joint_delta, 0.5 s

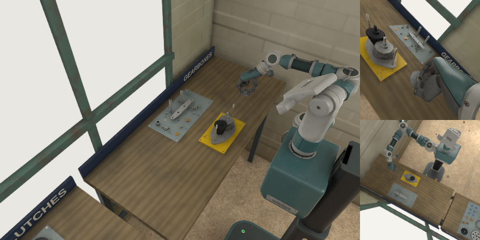R joints 72 103 -77 101 118 -55 -32, 407 -455 127, -5 12 -99, 92 40 0, 8, tips 18 31 107, 18 62 109, 6 45 63, -10 43 56, -22 42 51. Torso joints 649. Base. Camera 64 644 1091, 39 -56 -73, -82 -57 0

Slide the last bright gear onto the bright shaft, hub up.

R500455585654419471669492t500509496i502488493m500500500r500500500l500500500 B500500500
